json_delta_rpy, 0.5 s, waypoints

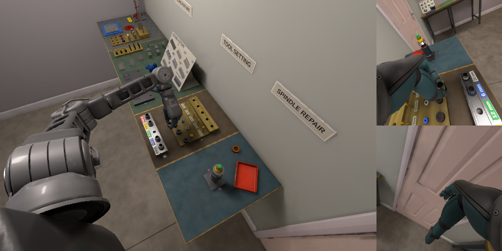R 344 -400 484, 0 0 -100, 100 0 0, 96, tips 15 -12 123, 21 106 124, 4 106 125, -13 107 122. L 321 508 124, -18 -3 -98, -20 98 0, 7, tips 15 -31 124, 15 -60 126, 7 -45 63, -10 -43 55. Base. Head 63 56. Camera 192 63 784, 25 50 -83, 89 -45 0

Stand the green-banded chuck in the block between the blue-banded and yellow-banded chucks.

{"right": {"position": {"x": 0.1, "y": 0.0, "z": 0.2}}, "left": {"position": {"x": -66.5, "y": 47.2, "z": -15.1}, "rotation": {"roll": -3.0, "pitch": 2.9, "yaw": -20.3}, "grip": 0.00, "thumb": {"thumb_x": 0.9, "thumb_y": -8.2, "thumb_z": -2.1}, "index": {"index_x": 1.2, "index_y": 7.7, "index_z": -2.6}, "middle": {"middle_x": 0.0, "middle_y": 0.0, "middle_z": -0.1}, "ring": {"ring_x": 0.0, "ring_y": 0.0, "ring_z": -0.1}}}
